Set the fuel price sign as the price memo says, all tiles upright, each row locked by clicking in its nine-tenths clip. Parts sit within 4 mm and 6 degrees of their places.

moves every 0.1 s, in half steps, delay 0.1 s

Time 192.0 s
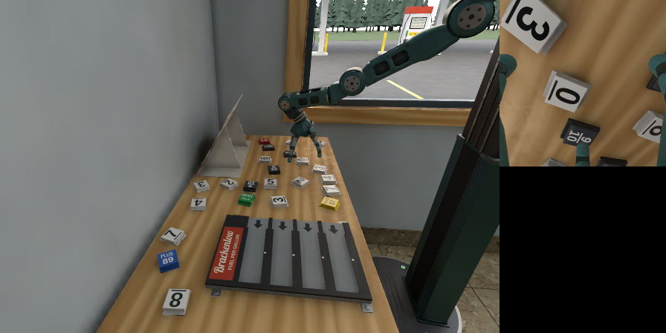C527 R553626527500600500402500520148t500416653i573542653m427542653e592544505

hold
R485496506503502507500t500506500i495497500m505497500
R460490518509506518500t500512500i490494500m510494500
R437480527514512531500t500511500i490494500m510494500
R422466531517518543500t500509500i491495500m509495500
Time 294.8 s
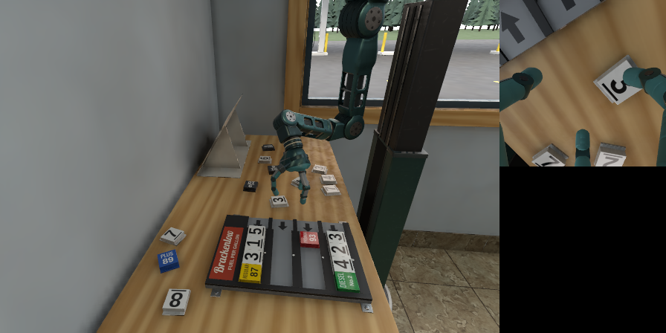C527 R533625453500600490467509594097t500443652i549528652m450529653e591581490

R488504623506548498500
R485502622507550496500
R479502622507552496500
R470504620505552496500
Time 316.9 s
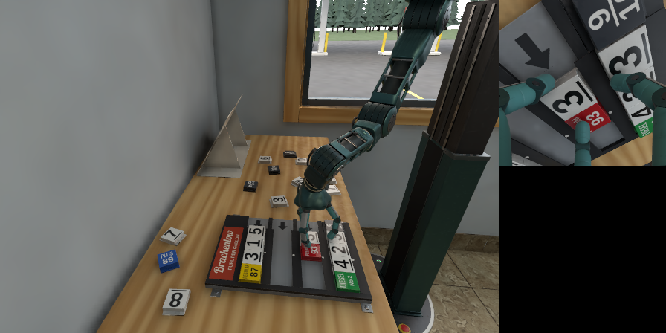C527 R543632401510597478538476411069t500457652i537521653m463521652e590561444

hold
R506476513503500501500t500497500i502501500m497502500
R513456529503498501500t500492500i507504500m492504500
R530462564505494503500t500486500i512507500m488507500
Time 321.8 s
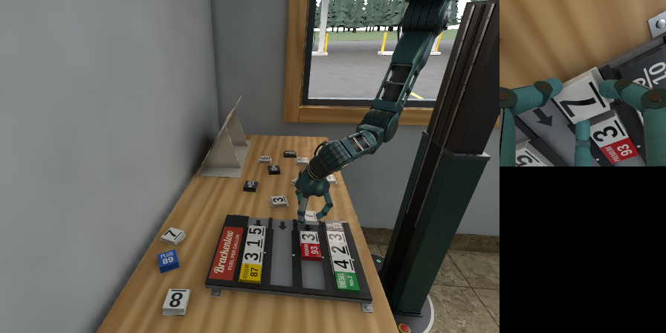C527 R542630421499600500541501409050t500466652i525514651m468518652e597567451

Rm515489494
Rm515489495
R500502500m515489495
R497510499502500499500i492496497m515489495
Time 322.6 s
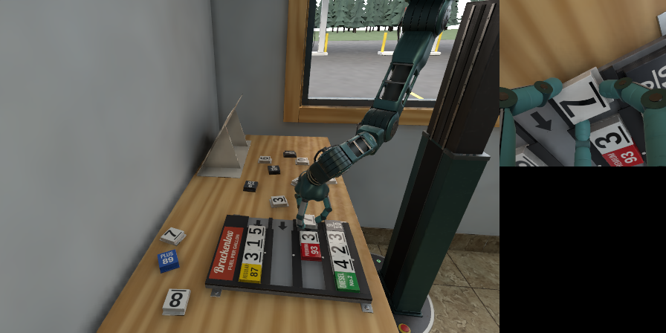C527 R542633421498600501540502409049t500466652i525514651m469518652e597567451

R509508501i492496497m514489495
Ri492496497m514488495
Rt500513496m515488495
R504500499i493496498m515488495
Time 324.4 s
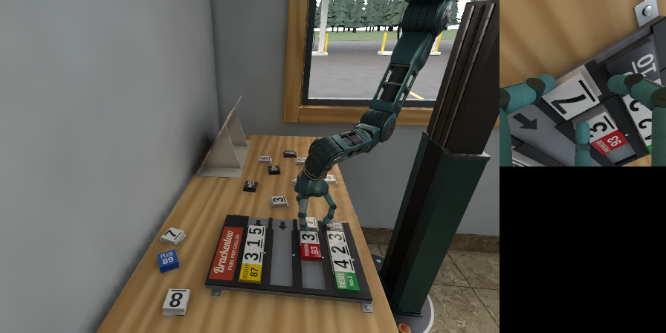C527 R545632416509597478538476411067t500458652i536521652m463521652e596568454

R492502427
R493500437
R495498464
hold
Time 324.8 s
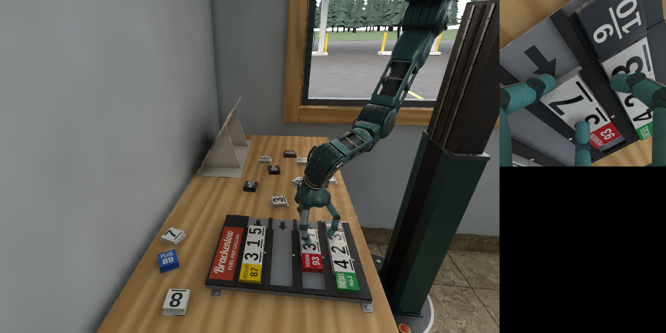C527 R543632403510597478538476411068t500458652i537521653m463521652e591562445

hold
hold
R500474508492512507500t500497500i502501500m497502500
R503450516481530514500t500491500i507504500m493504500
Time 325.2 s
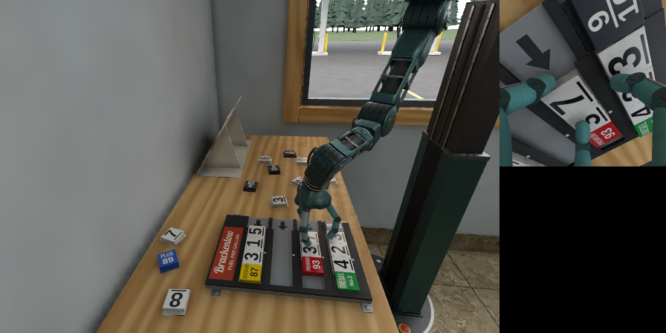C527 R543631402510597478538476411068t500458652i537521653m464521652e590561444

R507450536472556517500t500486500i512507500m488507500
R508460554460578514500t500488500i511506500m489506500
R509470562454588508500
R509478562450590501500
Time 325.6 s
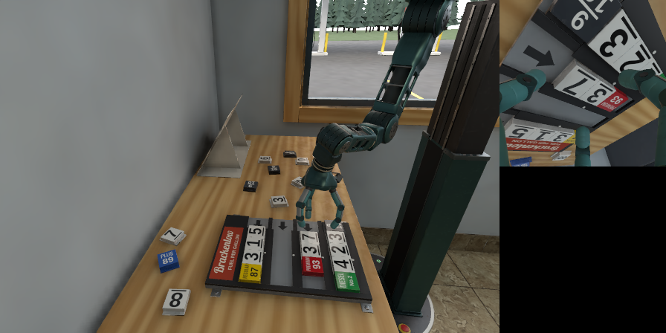C527 R543621408486590459506459409092t500445653i547527653m453527652e601572458

R507486563449590491500
R505492563452588481500
R505500563455586470500
R505506563459584460500
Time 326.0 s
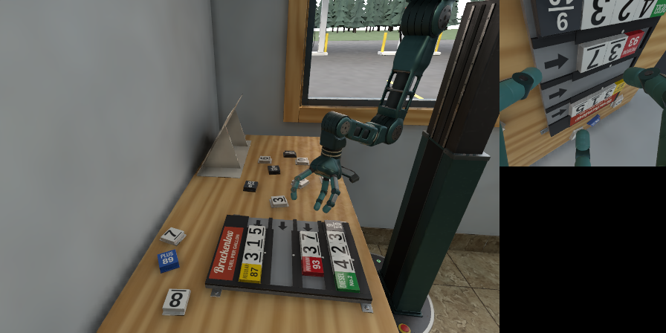C527 R544617423455573449443432453098t500443652i549529653m450529652e617580476

R503512564463582455500
R502516562466582452500
R504520560470582451500
R504518560474584449500
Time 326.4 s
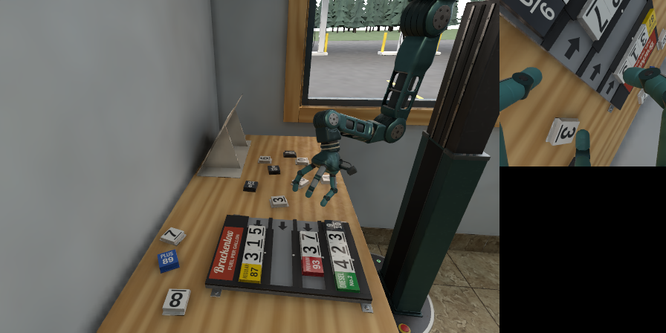C527 R545620437451577459413454518098t500443652i549529653m450529652e621580481

R501508558476586451500
R502498560477588453500
R504494560480590456500
R504498560483590457500
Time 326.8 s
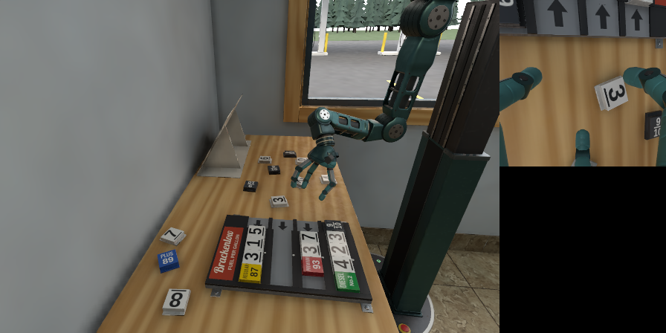C527 R546621451460588474436493576098t500443652i549529653m450529652e623581483

R501502558484592461500
R501506558485594465500
R503508558488596468500
R504510560491596469500
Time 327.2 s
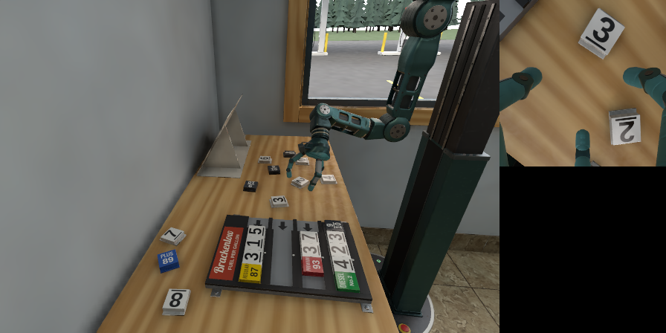C527 R546622464473595487503515599098t500443652i549529653m450529652e628581483

R504512560494598473500
R501514558496598474500
R501514558499598475500
R501514556501596477500
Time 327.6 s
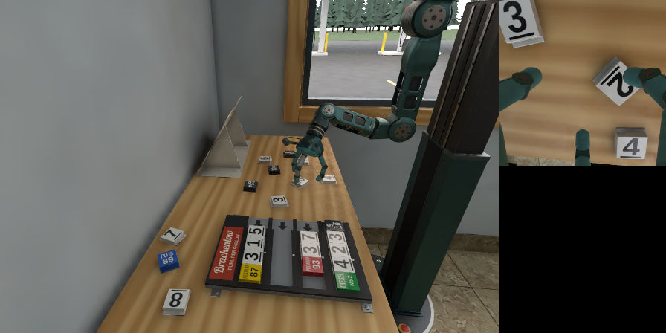C527 R547625476487599495565512575098t500443652i549529653m450529652e631581483

R502522546503576482500
R499528532503552489500
R500520515503528495500
hold
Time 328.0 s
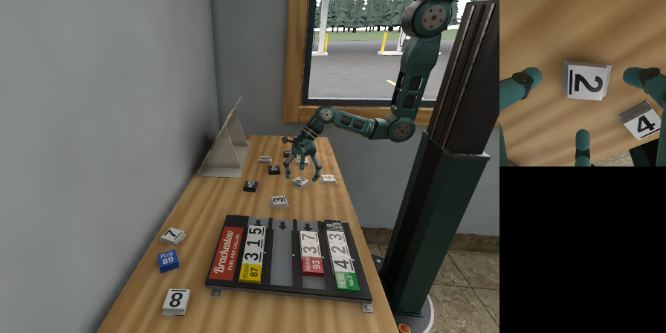C527 R547630487500600499597500525098t500443652i549529653m450529652e630581483

R502502499502500499500
hold
R501502502t500503500i498499500m503498500
R503516501t500509500i493496500m508496500
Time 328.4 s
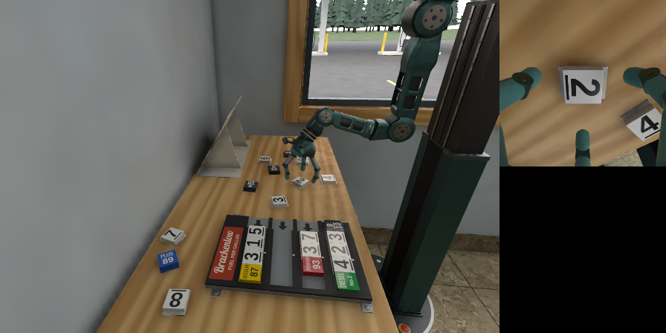C527 R548630487500600500597500523098t500443652i549529653m450529652e630581483

R502532499t500512500i490494500m511494500
R502530499t500511500i490494500m511494500
R502520499t500512500i490494500m510494500
Rt500512500i489494500m510494500
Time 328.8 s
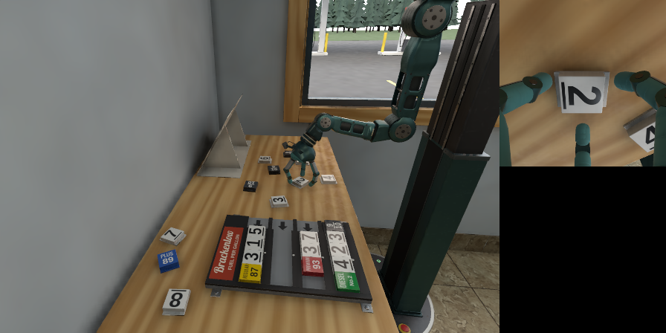C527 R548636487500600500597500523070t500457653i538522653m463521652e631581483

Rt500512500i489494500m510494500
Rt500512500i489494500m510494500
Rt500501499i498499499
Rt500505498i492496497m503498499
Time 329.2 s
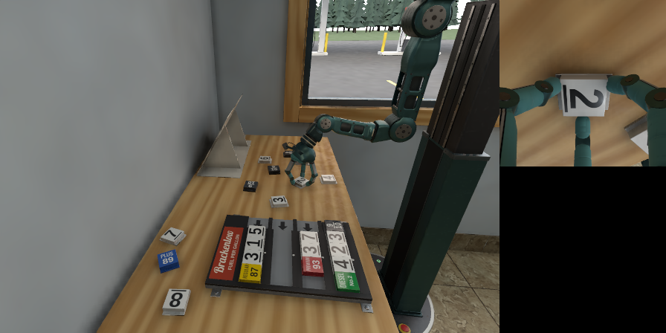C527 R548636487500600500597500523052t500465654i533519654m473515653e631581483

R500502500t500510496i486492494m507496496
Rt500514495i482489493m511494494
Rm510494496
R499494498500498500500t500513496i483490494
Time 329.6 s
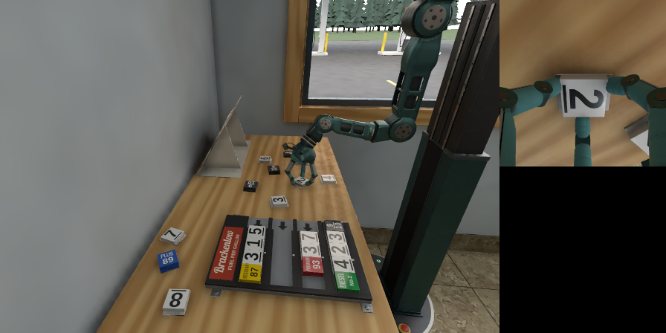C527 R548637487500600500597500523050t500466652i532518652m475515651e631581483

R498472492500494500500m509495497
R497450482500484500500
R495448456500456500500
R495458428499428498500
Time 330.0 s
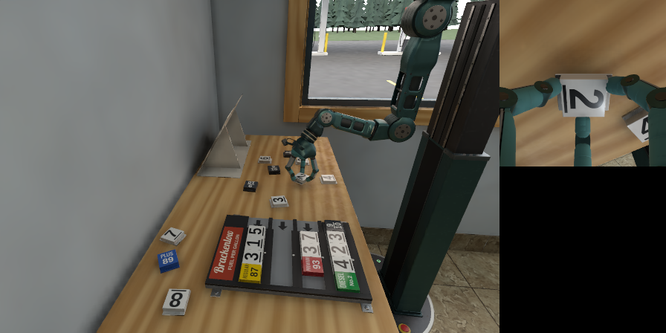C527 R548628482500600500592500540050t500466652i532518652m475515651e629581483

R492476413499414498500
R490492407500410500500
R489500405497408499500
R491500404497408499500
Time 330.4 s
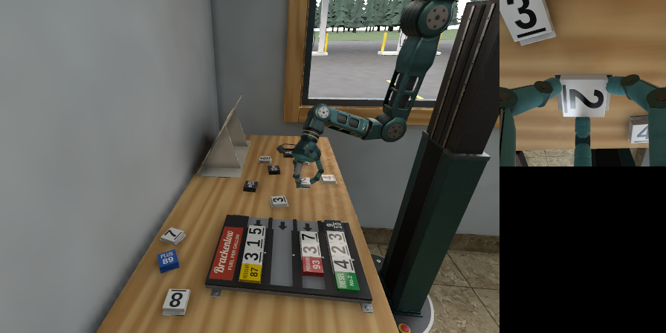C527 R546625462500600501547499588050t500466652i532518652m475515651e619580482

R491500404497408499500
R491500404497408499500i484489494m509495497
R490500407497408499500i484489494
R492502406497408499500i484489494
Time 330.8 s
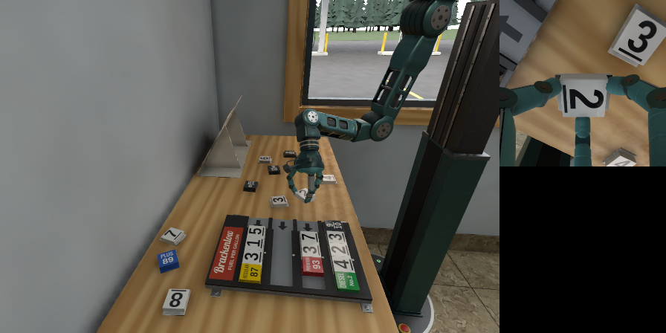C527 R544625444500600501488499599050t500466652i532518652m475515651e607578478

R491504404497408499500i484489494
R491508411497414499500i484488494
R493518431498434501500i484488494
R497528457498458501500i484488494m509496497
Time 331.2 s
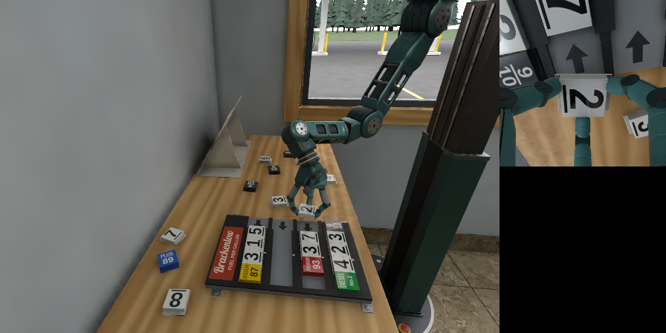C527 R542628422500600500426500567050t500466652i532518652m475515651e588567463

R498520480500480500500i484488494
R501506496500494500500i484488494
R501500502i484488494m509496497
Ri484488494m509496497
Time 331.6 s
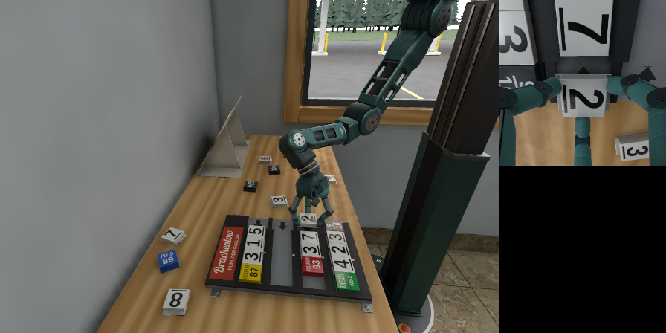C527 R542630420500600500420500560050t500466652i532518652m475515651e586565460

Ri484488494m509496497
R498508501498500501500i484488494m509496497
R496518501i484488494m509496497
R500516500498500501500i484488494m509496497
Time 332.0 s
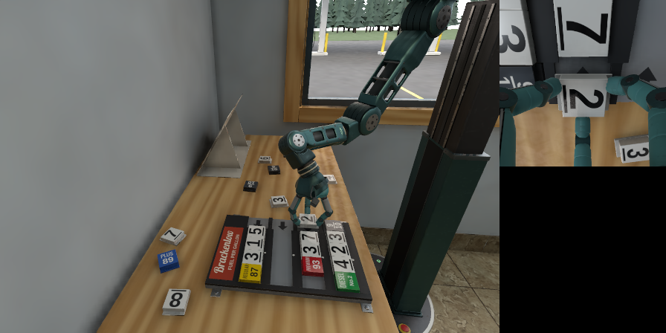C527 R542632420500600499420501560050t500466652i532518652m475515651e586565461

R502510499i484488494m509496497
R506508500i485488494m509496497
R508508500i485488494m509496497
Ri485488494m508496497
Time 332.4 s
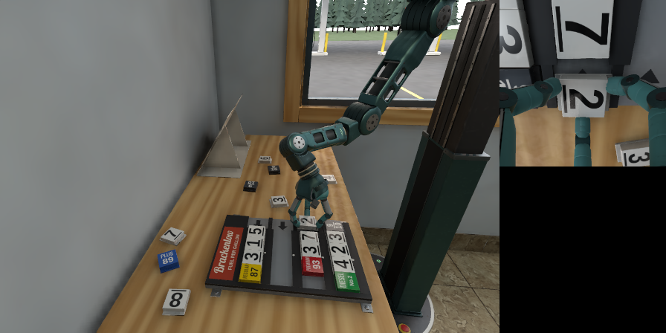C527 R542634420499600498420500560050t500466652i532518652m475515651e586565461

R504502499i485487494m508496497
Ri485487494
Ri485487494
Rt500510497i488490496m506497498
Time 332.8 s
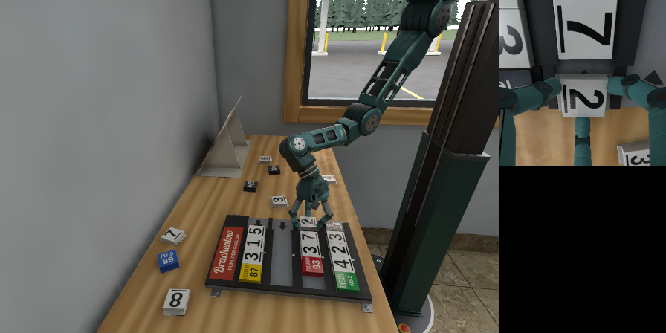C527 R542634420500600498420501560050t500466652i532518652m475515651e587566461

R501500497t500503499i496497499m502499499
Rt500499500i501500500m499500500
R501500496t500499500m499501500
R499500496t500498500i501501500m498501500
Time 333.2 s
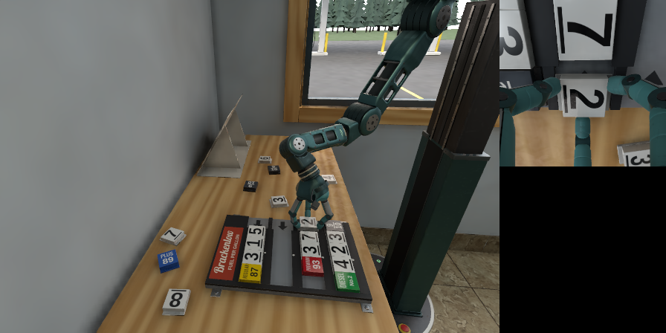C527 R542634419500600499420501560053t500465652i534519652m473515651e586565461

R498500494t500497500i501501500m498501500
R498500492498500501500t500494500i504503500m494504500
R495496483488500502500i505503500m492504501
R492492469480500502500i505503500m493504501
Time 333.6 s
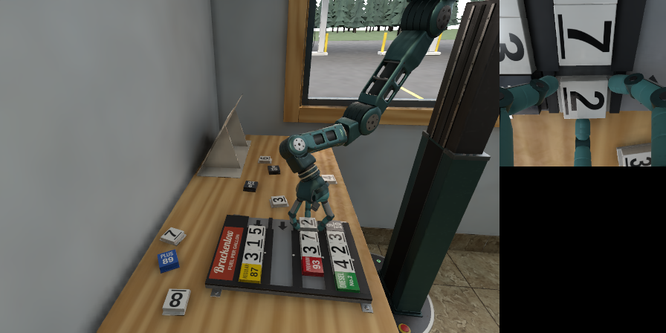C527 R542634417499600495420503560063t500459652i537521652m468518651e586565460

R491494457484500501500i501501500
R492498448t500499500i498499500
R494500445
R493500452
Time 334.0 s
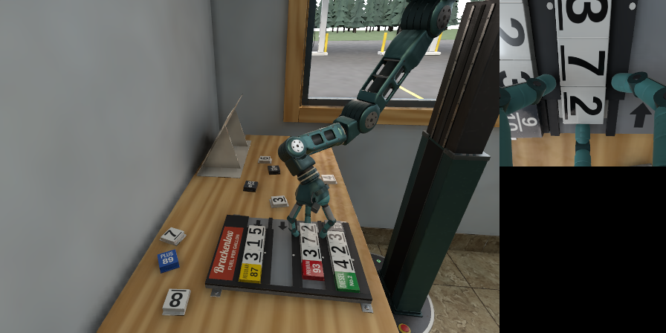C527 R540633407499599488420507559069t500458652i538522652m463521652e583563458

R494500468
R497500484
hold
R500498500
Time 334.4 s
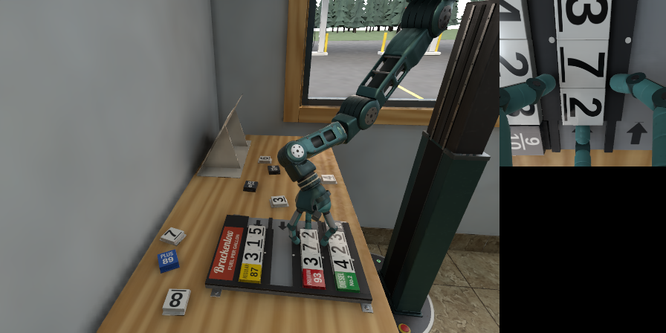C527 R539633402499599488420507559069t500458652i537521652m462522652e580557452

Rm501499500
hold
R500498500500502500500t500497500i503502500m498501500
R498478513500506500500t500491500i508504500m493504500
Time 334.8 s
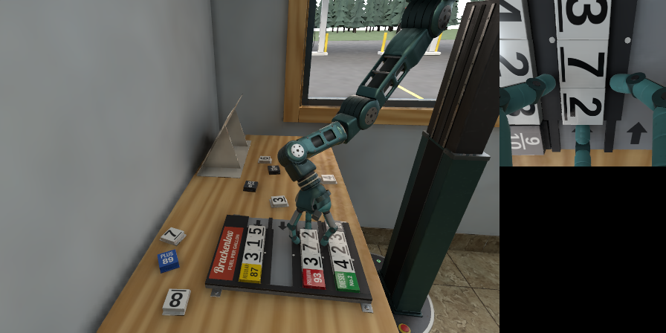C527 R539633402499599488420507560070t500457652i537521652m462522652e580558453

R495458533502512499500t500486500i512507500m487508500
R490462570503524497500i510506500m489506500
R488476602503534495500m494503500
R486490617503540495500
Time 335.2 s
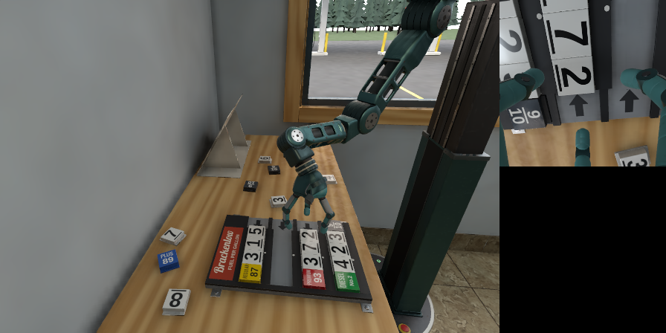C527 R537625415498599489432507573096t500444652i548528652m450529653e586566463

R483500620505542494500t500499500
R482504619505542494500
R484504618505542494500
R484504618505542496500
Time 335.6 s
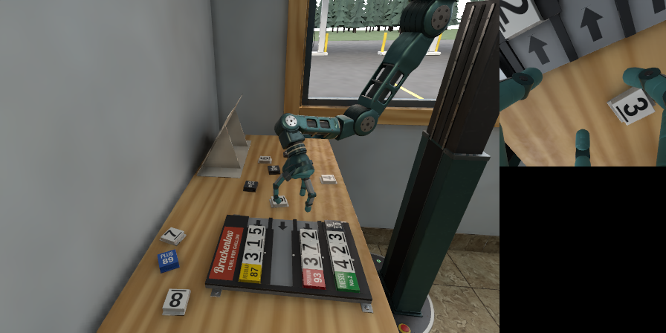C527 R534625442500600492458507591097t500443652i549528652m450529653e591571476

R484502618503542497500
R482502619503542497500
R482504619506542498500
R482502619506542498500
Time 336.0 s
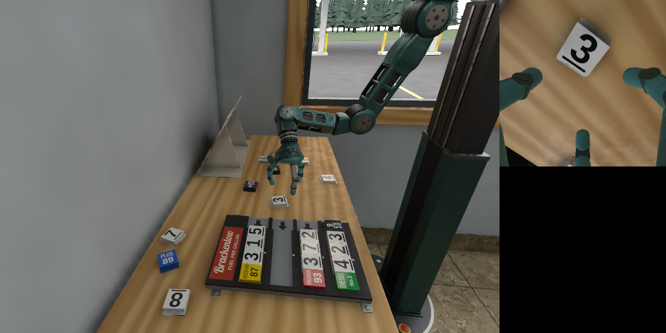C527 R530626468499600494490506599097t500443652i549528652m450529653e594573485

R484502618506540498500
R483502616506540498500
R482502617506542498500
R484502618506542498500
